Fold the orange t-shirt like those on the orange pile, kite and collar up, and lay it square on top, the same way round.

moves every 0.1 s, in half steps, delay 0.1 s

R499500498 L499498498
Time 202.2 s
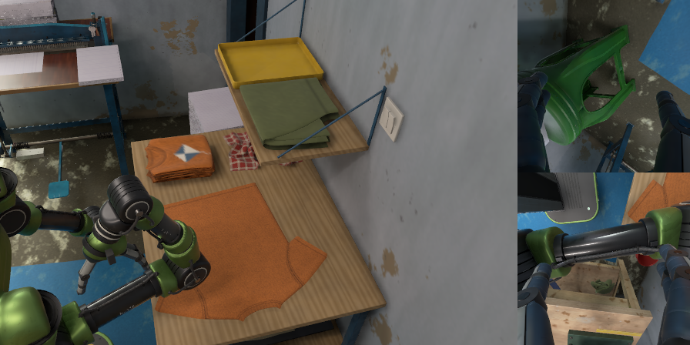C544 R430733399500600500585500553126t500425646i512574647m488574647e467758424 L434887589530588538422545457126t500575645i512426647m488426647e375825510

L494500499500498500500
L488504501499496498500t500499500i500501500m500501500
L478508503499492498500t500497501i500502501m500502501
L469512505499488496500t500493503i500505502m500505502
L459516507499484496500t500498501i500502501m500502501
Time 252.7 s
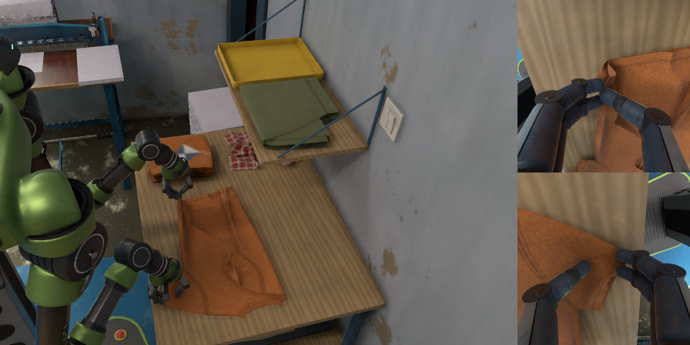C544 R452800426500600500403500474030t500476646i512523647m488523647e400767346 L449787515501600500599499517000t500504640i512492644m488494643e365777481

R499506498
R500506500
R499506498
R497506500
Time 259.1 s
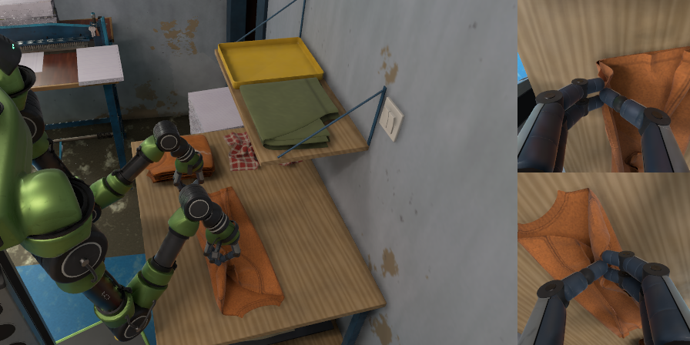C544 R492773441495600499401496510000t500496641i512507645m488505644e432775398 L459785519491599496598510515000t500504641i512492644m488494644e380774488

R546518517500502507500 L521510510497500507500
R546522517500500507500 L521512510497500507500
R543524516500500507500 L521514510497500507500
R542528515500502507500 L521516510497502507500
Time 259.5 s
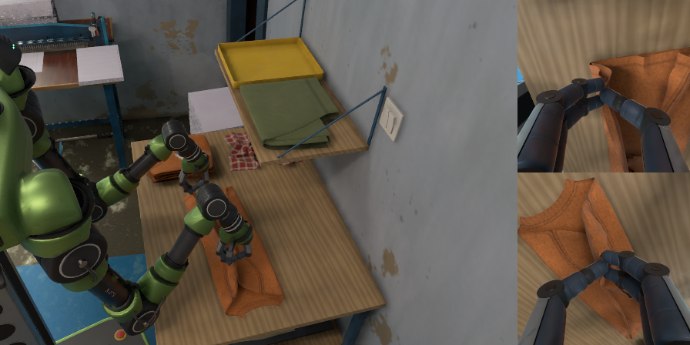C544 R499776444492600499401492510000t500496641i512507645m488505644e437774401 L462786521487599494598513515000t500504641i512492644m488494644e384773490

R542530515500502507500m500486493 L520516508
R541532513500502507500 L519518509497502507500
R538534512500500507500 L517518507497500507500
R536536514500500507500 L517520507497500507500
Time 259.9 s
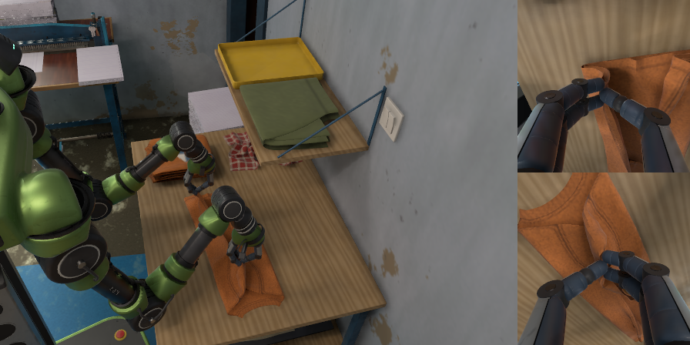C544 R506781446487599499401487511000t500496641i512507645m488505644e441772403 L465789522484598493598517514000t500504641i512492644m488494644e388772491

R534538513500502507500 L517520507497500507500
R532538512500502507500 L517522507
R531540510500502507500 L515522507497502507500
R527540508500500507500 L512524506497502507500
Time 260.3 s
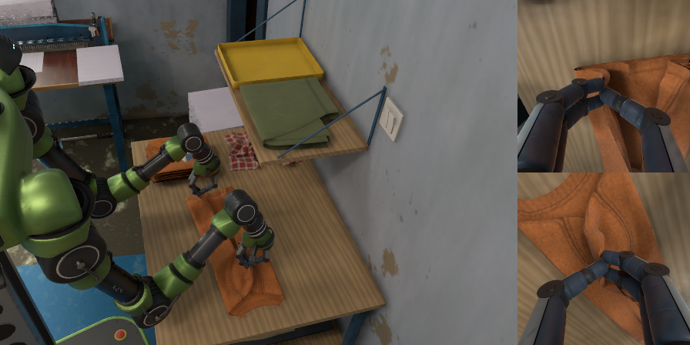C544 R512788448482598499402482512000t500496641i512507645m488505644e444771405 L468794524480598491597521513000t500504641i512492644m488494644e391771492

R525538507500502507500 L511522505497502507500
R519536506500502507500 L509520503
R516532506 L507518503498500504500
R512528504501500504500 L507514503498500504500
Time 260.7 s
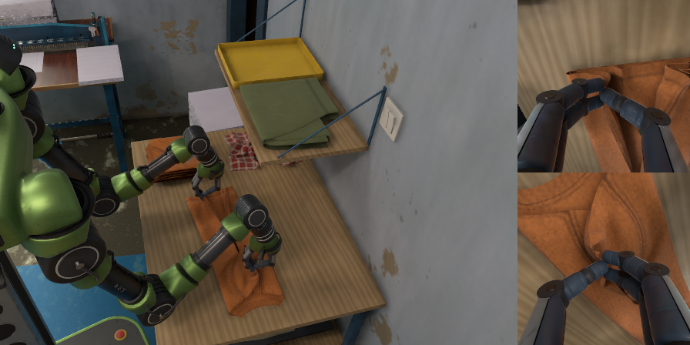C544 R515794450478598499403478513000t500496641i512507645m488505644e446770405 L470797524476597490596525512000t500504641i512492644m488494644e393770493

R509524503501500504500 L504512502
R507518503 L504510502500500503500
R504514502 L501508502
hold
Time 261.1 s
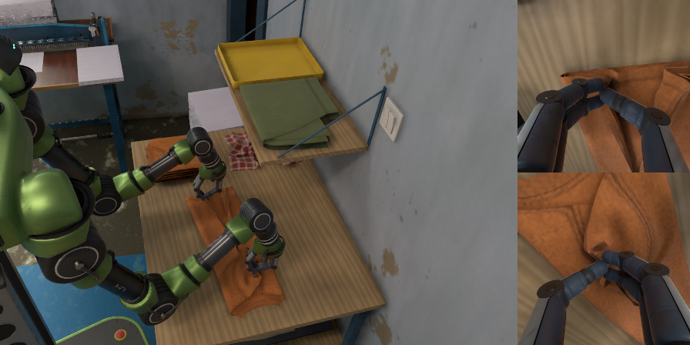C544 R516797450476597499404476513000t500496641i512507645m488505644e447770405 L471799525475596490596526512000t500504641i512492644m488494644e394769494

hold
R499500498500500500500
hold
hold
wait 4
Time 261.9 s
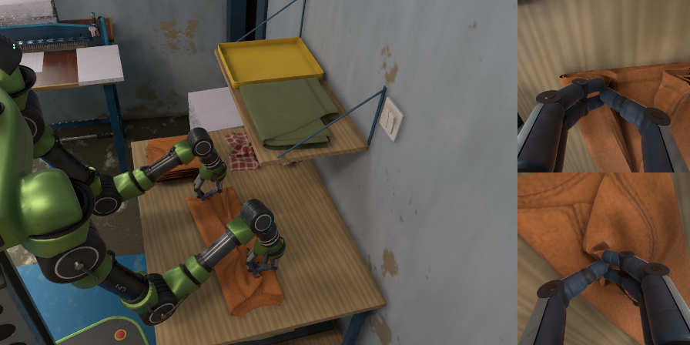C544 R516798450476597499404476513000t500496641i512507645m488505644e447770405 L471799525475596490596526512000t500504641i512492644m488494644e394769494

R504498499499502498500t500515492i500486493m500488494 L504500499500502497500t500486493i500513494m500511495
R510500498499504496500t500505498i500494497m500496498 L509500499501504494500t500496498i500505498m500503498
R512500496500504493500t500492503i500506501m500507501 L512500499501506492500t500508503i500495501m500493502
R509500496499504491500t500488504i500508502m500509502 L510498498501508492500t500513504i500492502m500490503
R508498497499504491500t500482504i500514502m500515502 L509498499503508491500t500518504i500487502m500486502
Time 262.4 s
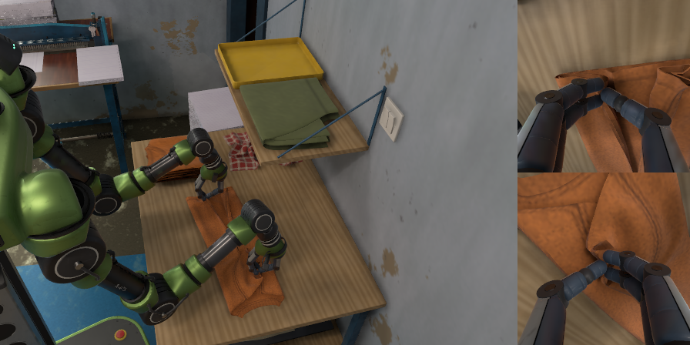C544 R518798450479598499403479515003t500490643i512510645m488510645e447770405 L472799525478597491597523510004t500510643i512489645m488489645e394769494

R506496498499506491500t500491502i500507501m500507501 L507496500503508491500t500510503i500493502m500492502
R509494499500506493500t500492501i500508501m500508501 L508494501503506491500t500508501i500493501m500492501
R512492499499506491500t500496500i500504500m500504500 L511492502503506491500i500496500m500496500
R513490501499504491500 L513492501503506491500t500502500
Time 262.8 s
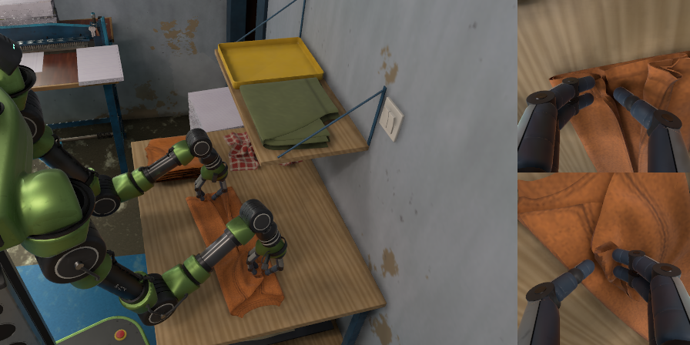C544 R520797450483599499403483518025t500478646i512520647m488520647e447770406 L474798525482598493598518506026t500523646i512480647m488479647e393770493

R511488502500504490500 L510490500503508491500
R509486503500504490500 L510486500503508491500
R507484503500506490500 L508484501503508491500
R507482503499506491500 L507482503503506491500
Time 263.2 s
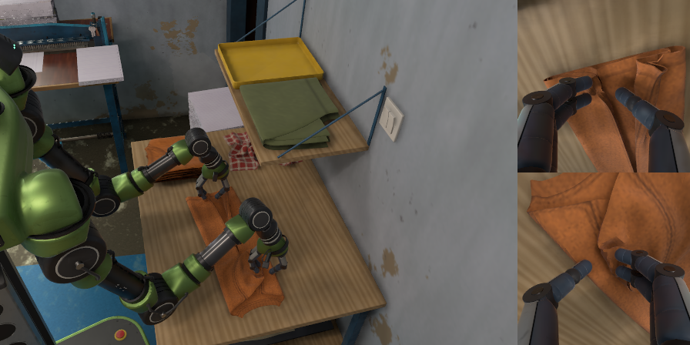C544 R522796450488599499403488520028t500477645i512522647m488522646e447770406 L476797525487599496599513502028t500523646i512478647m488478646e393770493

R507480503499506491500 L507480503500506490500
R506478501500504493500 L506478501500506490500
R504476502500504493500 L504476499501508492500
R503476500500504493500 L503476500503508491500
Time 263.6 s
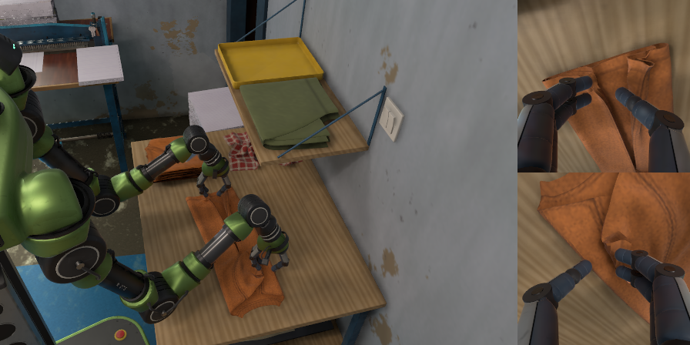C544 R523793451492600499403493523028t500477645i512522647m488522646e447769407 L478794526492600497600508499028t500523646i512478647m488478646e392770494

R500478500499506491500 L500478500503508491500
R499482498 L499482498
R499486498 L499486498
hold
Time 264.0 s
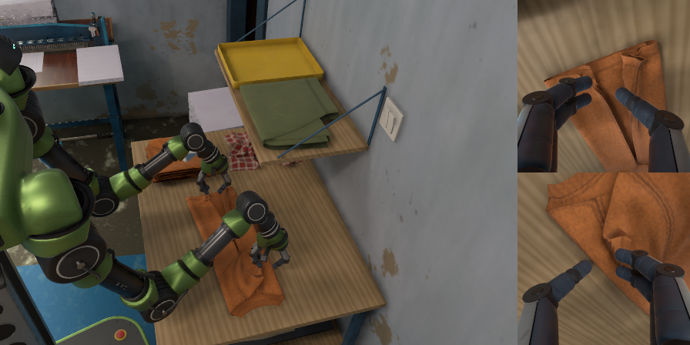C544 R524790451496600499403497525028t500477645i512522647m488522646e447769407 L478791526496600498600504496028t500523646i512478647m488478646e392770493

L500494500
hold
R497498500
L497498500
hold
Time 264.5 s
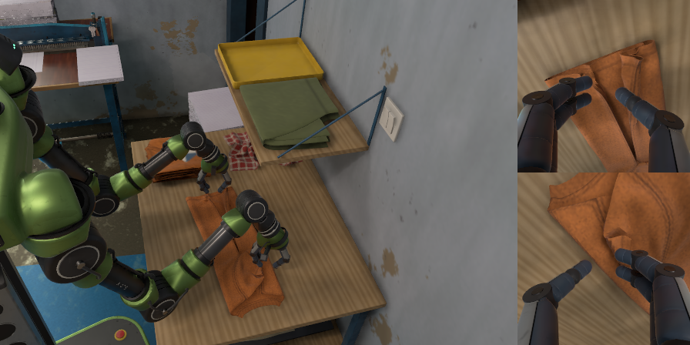C544 R524789451496600498403497525028t500477645i512522647m488522646e447769407 L478790526496600498600504495028t500523646i512478647m488478646e392770494

B500502497
B499509488
B498520475
B497530461
B497540449
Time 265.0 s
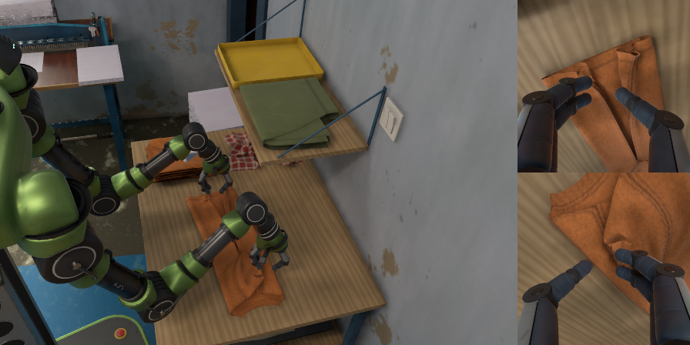C544 R522789447496600499405496530028t500477645i512522647m488522646e442769408 L480790524496600499599504491028t500523646i512478647m488478646e392770498

B497548439
B497554431
B497558425
B497560421
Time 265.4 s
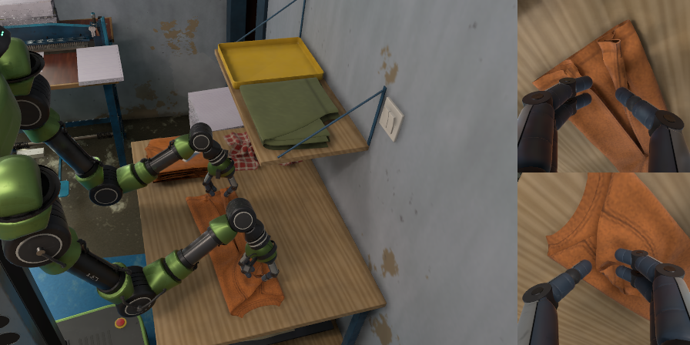C544 R513789437496600499412497547028t500477645i512522647m488522646e427769413 L486790521496600499596504473028t500523646i512478647m488478646e395770510

B497561420
B497559422
B497556427
B498551434
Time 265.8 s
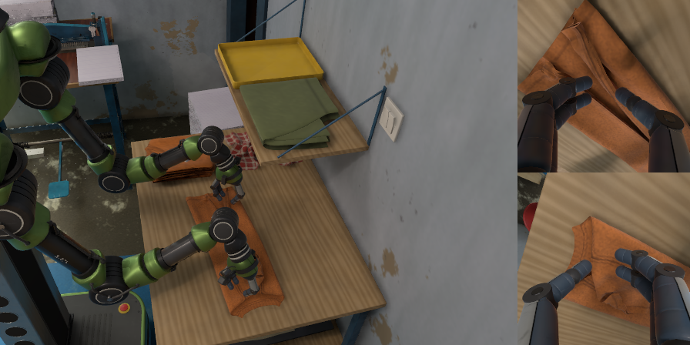C544 R500789426496600500424497565028t500477645i512522647m488522646e411769422 L492790514496600500588504452028t500523646i512478647m488478646e401770524

B498544443
B498535454
B497526466
B498515480
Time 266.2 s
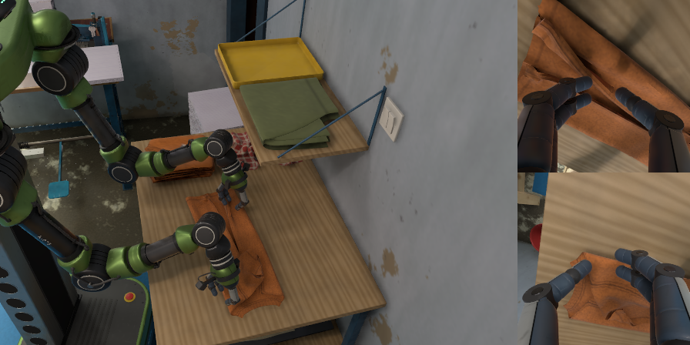C544 R490789421496600501435497576028t500477645i512522647m488522646e402769429 L496790509496600501579504439028t500523646i512478647m488478646e407770531

hold
hold
R499500496
hold
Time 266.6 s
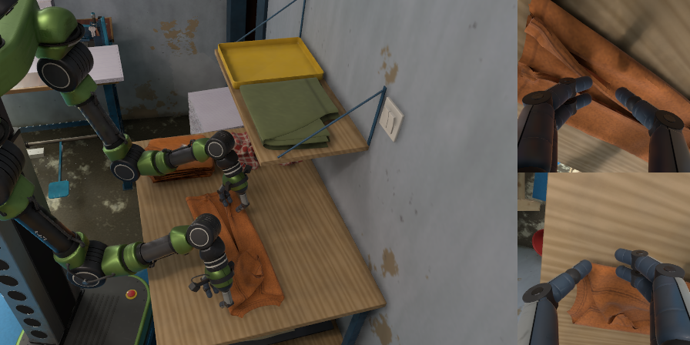C544 R488789419496600501437497578028t500477645i512522647m488522646e401769430 L496790507496600501578504437028t500523646i512478647m488478646e407770532

hold
hold
hold
hold
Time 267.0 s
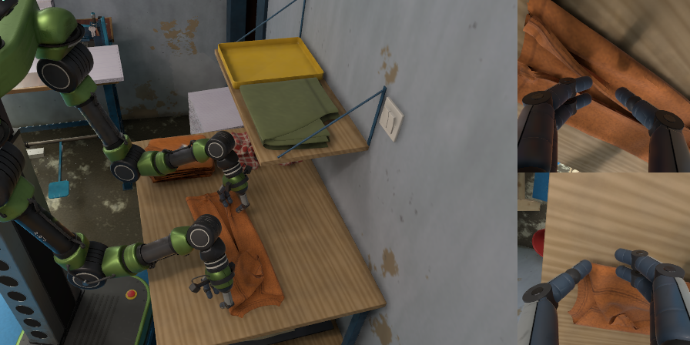C544 R488789420496600501437497578028t500477645i512522647m488522646e401769430 L496790507496600501578504437028t500523646i512478647m488478646e407770532

hold
R496498508 L498498501
R491498516 L497498507500502500500
R486498529499498498500 L497498509499504498500
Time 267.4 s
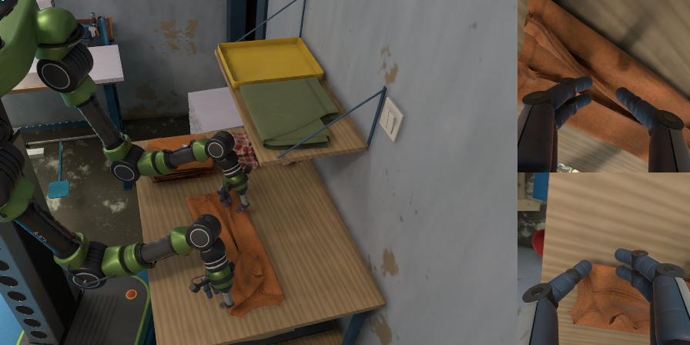C544 R488789420496600501437497578028t500477645i512522647m488522646e401769430 L496790507496600501578504437028t500523646i512478647m488478646e407770532

R481498540 L496498512499506498500
R476498553500496497500 L496500515497508500500
R473498563500496497500 L495500518497510500500
R470500572500494497500 L496500522497512500500
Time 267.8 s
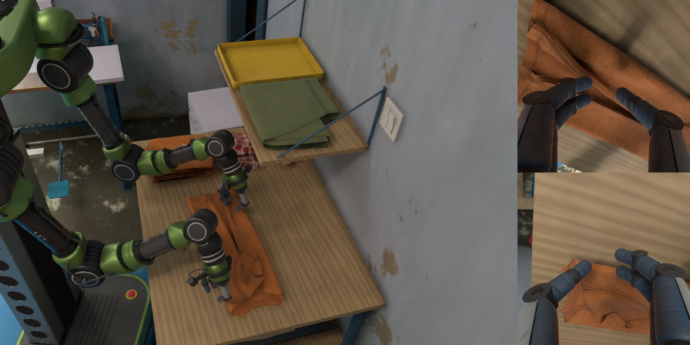C544 R485789427497600501436498577028t500477645i512522647m488522646e398770432 L496790509496600500576503435028t500523646i512478647m488478646e407770533

R467500579 L494498523497514500500
R467500582500494497500 L494498526498514497500
R468498583 L494500526498514497500
R468500583500494497500 L494500526498514497500
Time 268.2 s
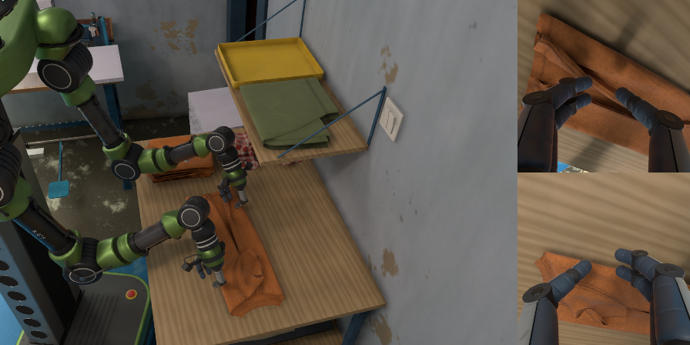C544 R481789439499600500434499575028t500477645i512522647m488522646e394772435 L495790513497600499571501429028t500523646i512478647m488478646e406771535

R470498582 L494500523497514500500
R470500582499494498500 L494500523497512500500
R471500584500494497500 L494500523497512500500
R471500584500494497500 L494500523497512500500
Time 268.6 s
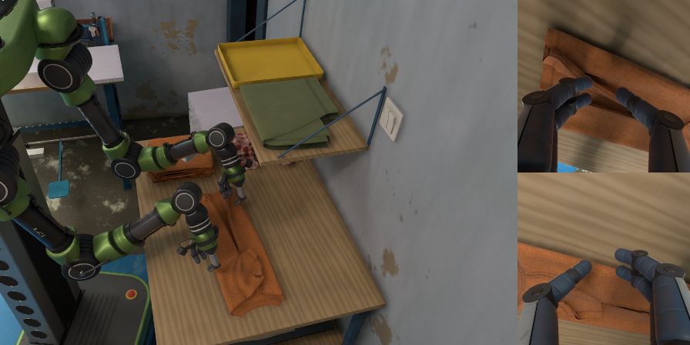C544 R476789452500600500432500573028t500477645i512522647m488522646e391772439 L494790517498600498565500424028t500523646i512478647m488478646e406771537

R471500584500494497500t500503500i500498500m500498500 L494500523497514500500t500498500i500502500m500502500
R472498583t500504499i500497499 L494500523497514500500t500496499
R474500584500494497500t500502500i500498500 L494502523496514498500t500498500i500502500m500502500
R474500584500494497500t500504499i500496499m500497499 L494502523498514497500t500496499i500503500m500502500
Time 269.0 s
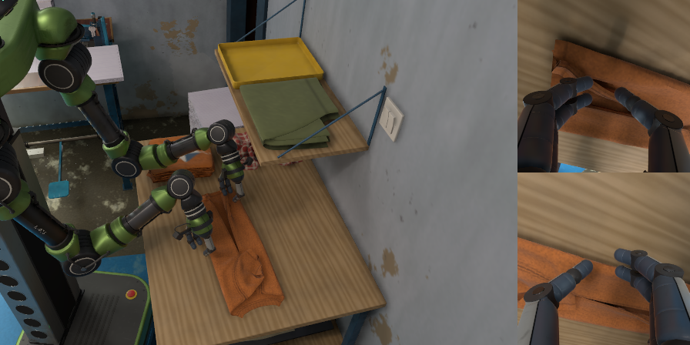C544 R471789467502600500429501571023t500480645i512520646m488520646e390772443 L494791521498600496559498419023t500520645i512480647m488480646e406771538

R474500584500494497500t500499500i500501500m500501500 L494502523499514498500t500501500i500501500m500501500
R475498583500494497500t500499500i500501500m500500501 L493502522497514500500t500501500
R475498583m500500501 L493500522497512500500
R476500580500494497500 L495502521497514500500
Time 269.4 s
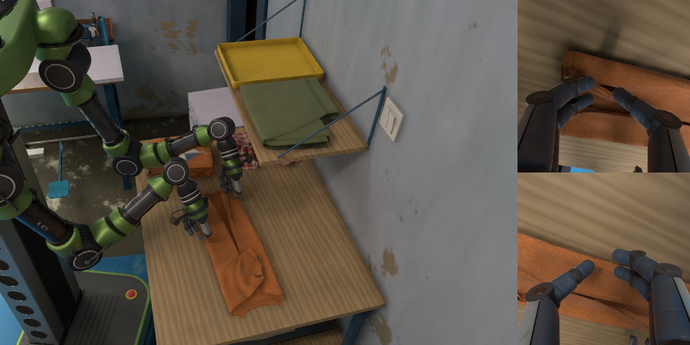C544 R468789481503600499427503568023t500480645i512520646m488520647e390771447 L493791525499600495553496415022t500520645i512481647m488481646e405771540

R476500580500494497500 L493502522497514500500
R477502582499492498500 L495502521497514500500
R480502583499492498500 L495502521497514500500
R480504583499492498500 L495504521497514500500
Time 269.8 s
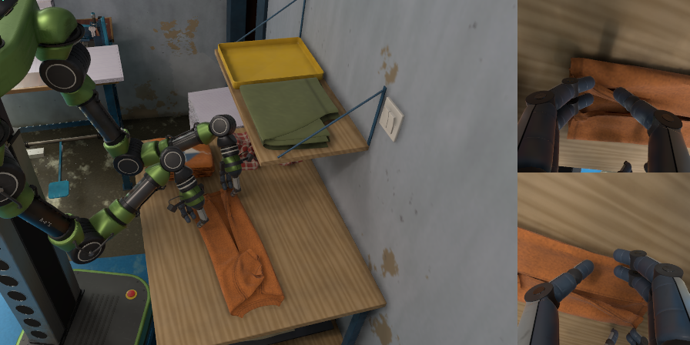C544 R464790494504600499425504566023t500479645i512520646m488519647e390770453 L492792528498600493546495411022t500520645i512481647m488481646e406771541

R480506583 L495506521497514500500
R482508583500494497500 L495506521497514500500
R484510582500494497500 L495506521497514500500
R486510578500492497500 L494506519496514501500
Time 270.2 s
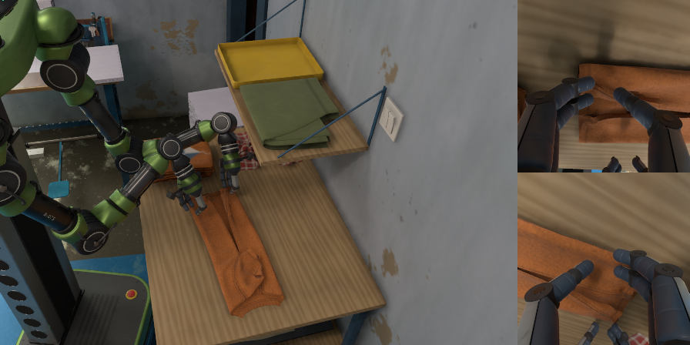C544 R462791507506600498422505563023t500479645i512520646m488519647e391768459 L492793532498600491539493408022t500520645i512481647m488481646e406771543

R487512572 L493506517496512501500
R491512565500494500500 L494506516497510500500
R493514553 L495504511498510501500
R495512542500496500500 L497502509500508500500
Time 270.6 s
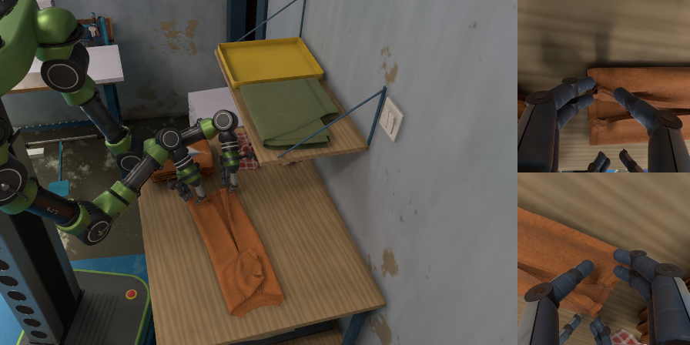C544 R460793517506600498421506561023t500479645i512520646m488519647e392765465 L491794535497599490534491406022t500520645i512481647m488481646e407770544

R496510529 L497502507
R498506518
L496500501500502500500
hold
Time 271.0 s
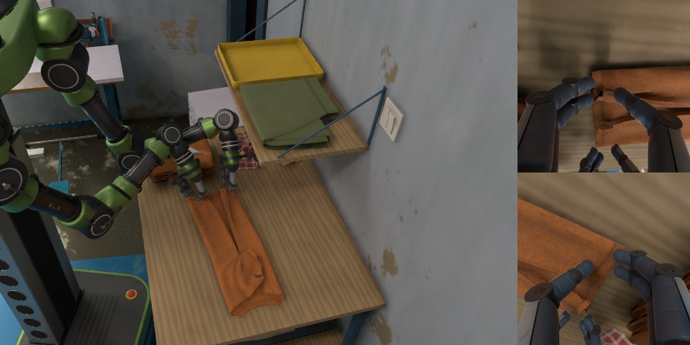C544 R460795522506600498420506559023t500479645i512520646m488519647e393764467 L491795536497599490531491405022t500520645i512481647m488481646e407770544

hold
hold
L499498498
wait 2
R498498497 L499498496
hold
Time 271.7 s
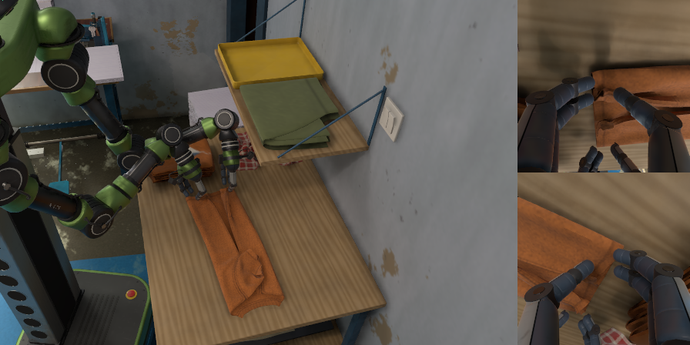C544 R460795522506600498420506559023t500479645i512520646m488519647e393764467 L491795536497599490530491405022t500520645i512481647m488481646e407770544

hold
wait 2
R499504498 L497502500
R499510498 L496510498
R498518497 L496518498
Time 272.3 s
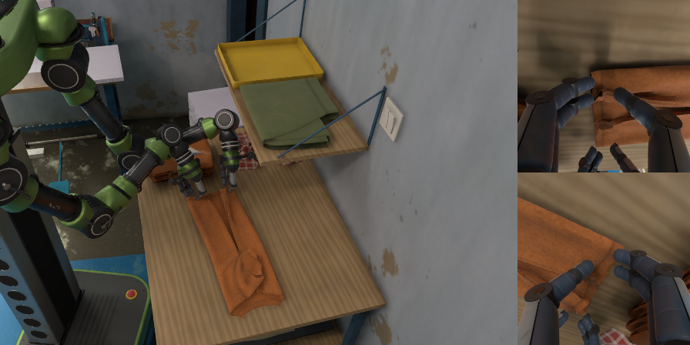C544 R460795522506600498420506559023t500479645i512520646m488519647e393764467 L491795536497599490530491405022t500520645i512481647m488481646e407770544

R498522497 L495522496
R496524498503498500500 L497522495
R496522498 L497522495499500498500
R496520498 L498520497
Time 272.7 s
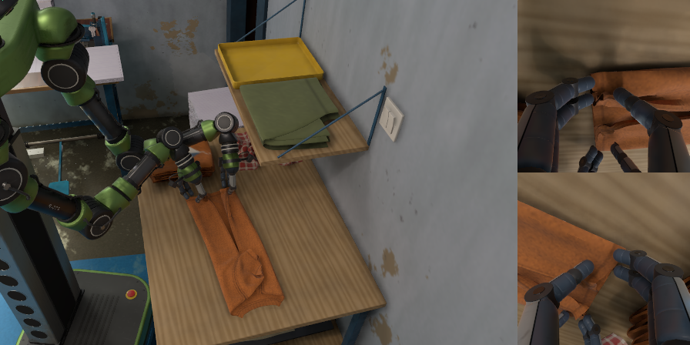C544 R460799522506600499420506559023t500479645i512520646m488519647e392764466 L491799535497599490530491405022t500520645i512481647m488481646e406771544

R498514497 L496516498
R499510498 L496512498
R499508498 L496512498
R499508498i500500501 L498510497i500498501
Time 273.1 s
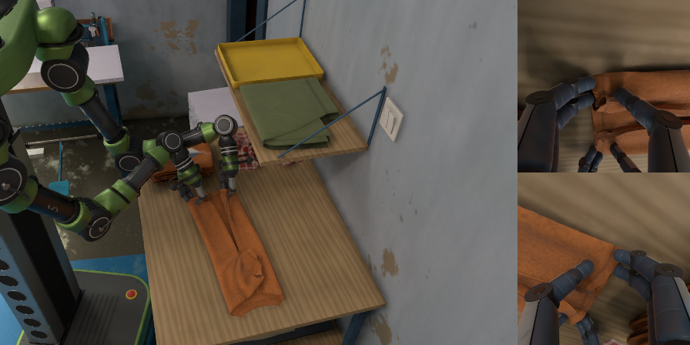C544 R460801522506600499419505559022t500479645i512519646m488519647e392765465 L491801535498599489530490405022t500521645i512482646m488481646e405771544

L498506497m500499501
R500504497t500500501
Lm500498501
Ri500502502 Lm500498501
Li500497502
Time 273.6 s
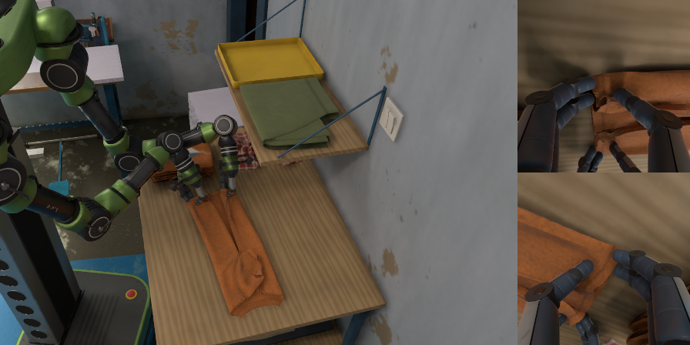C544 R460801522506600500419505559022t500480646i512519646m488519647e392765466 L491801535498599489530491405022t500521645i512482646m488481646e405771544

hold
Li500497502
Ri500502502 Lt500500501i500496502
Lm500498502
Ri500503502
hold
Rt500501500i500500501m500499500 Lt500498499i500499501m500500501
R500504497t500502500m500498500 L498506497i500500501m500501500
R501504494t500504500i500497501m500496500 L499506496t500496500i500503501m500503500
R503504493t500507498i500495499m500495499 L500506493t500494498i500503499m500505498
R504504492t500513495i500490497m500490497 L499504491t500488496i500508497m500509497
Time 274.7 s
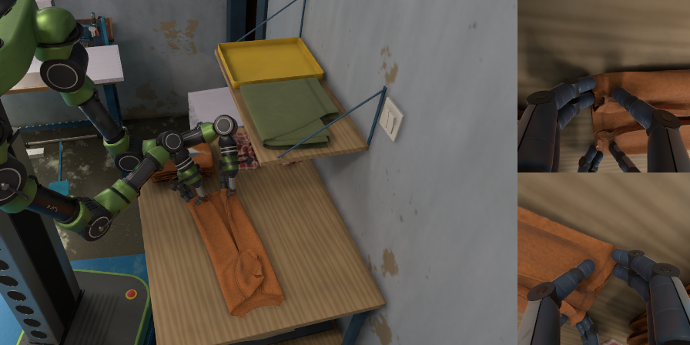C544 R460801522506600500419505559015t500483645i512516646m488516647e392765465 L491801535497599489530491405016t500517645i512484646m488484646e405771544

R504502492t500520490i500484493m500484493 L499504491t500481491i500514494m500515494
R505502494t500522489i500482493m500482492 L499502491t500478489i500517493m500518493
R505500494m500486494 L499500491i500514494m500515494
R504500495 L500500490i500512495
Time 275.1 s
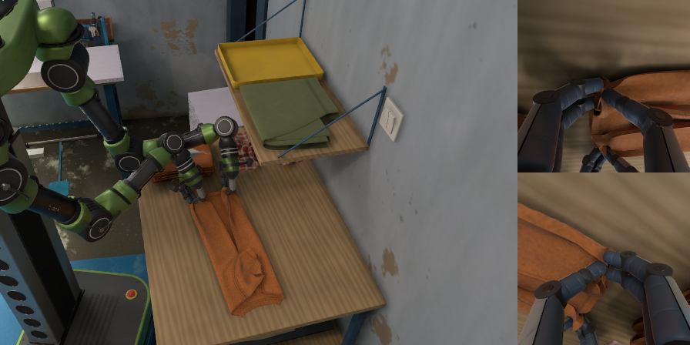C544 R461802521506600499419505559000t500495640i512508644m488507643e392765465 L491801534497599489530490405000t500505640i512492643m488491644e405771544

R504502495i500486494m500487494 L500504490m500514494
R504504495 L501506492t500486493i500512495
Rt500515492m500487494 L500508493m500515494
L498508494
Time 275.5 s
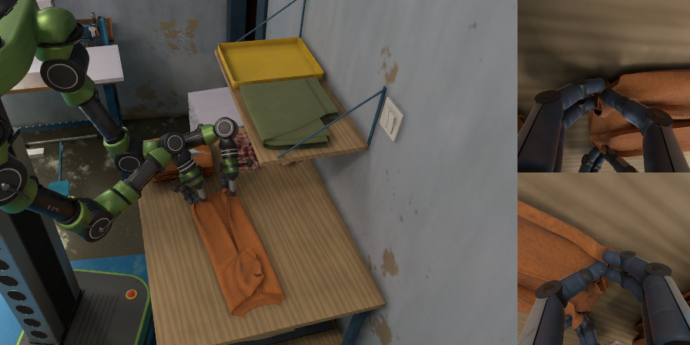C544 R462802521506600499419505559000t500495641i512507644m488507644e392765465 L491801533497599489530490405000t500505640i512493643m488491644e405771543

Lt500485493
R499504496 L498508497i500512495
Lt500485492
L499506498
R500504497 Li500513494
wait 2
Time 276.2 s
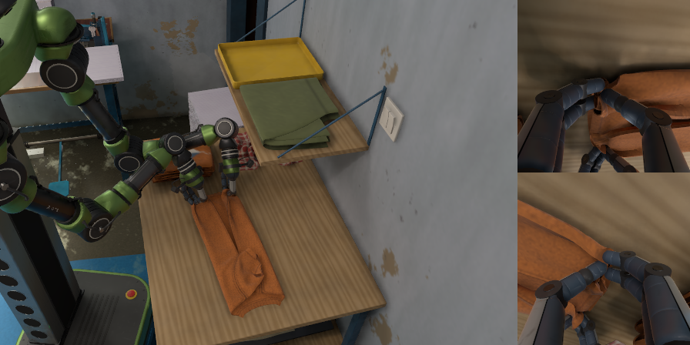C544 R462802520506600499419505559000t500495641i512507644m488507644e392765465 L492801532497599489530490405000t500505641i512493644m488491644e405771543

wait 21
R499500496500502497500 L498502497502500499500
R498496494502502496500 L498498494502498496500
R497490492504502495500 L497492492503498493500
R498484490505502494500 L498486490505498489500m500516493
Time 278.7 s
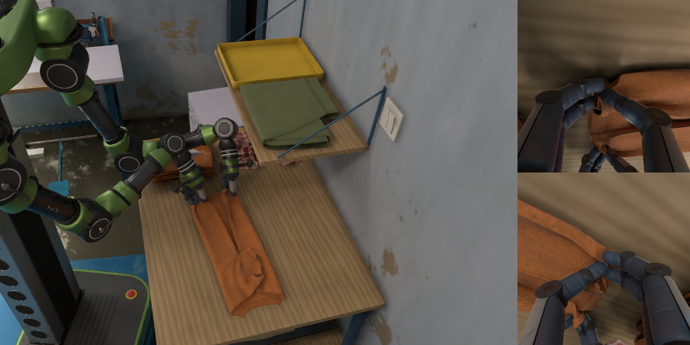C544 R462801520507600500420506560000t500495641i512507644m488507644e392765464 L492801532499599490531491405000t500505641i512493644m488491644e405771543

R496476488507502493500 L496478488505498487500
R498470487508502490500 L497470485506498484500
R499464484509502489500 L499464484506498481500
R500462478509504489500 L501460480506498481500
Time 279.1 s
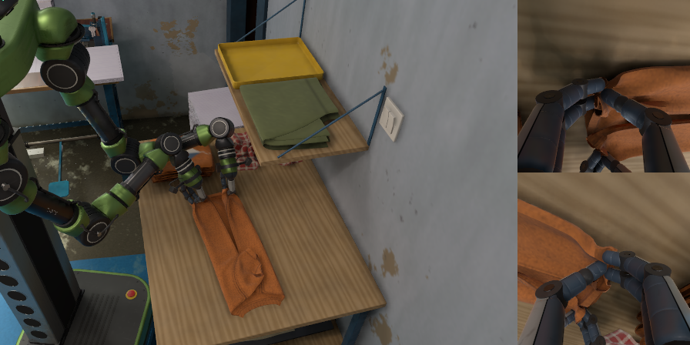C544 R462797518512599504421507561000t500495641i512507644m488507644e390767462 L492797530507600493531491405000t500505641i512493643m488491645e402772542

R502458474511504488500 L502458474508498480500
R504454471512506489500 L504454471508498480500
R505452465510506490500 L503452466511498480500
R505450462509506491500 L505450462510498483500
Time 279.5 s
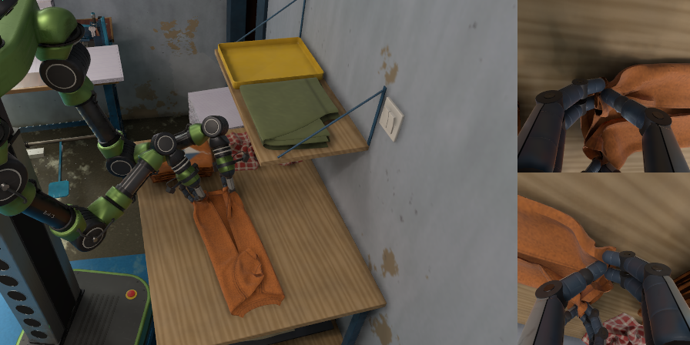C544 R463789514519598510423508564000t500495641i512507644m488507644e388769458 L493789526519598498531492405000t500505641i512493643m488491645e399773540

R507450461507506493500 L506450459510498486500
R509452457507506495500 L509450457509500489500
R511454456505506497500 L512452455510500493500
R511454453504506499500 L513454452509500496500
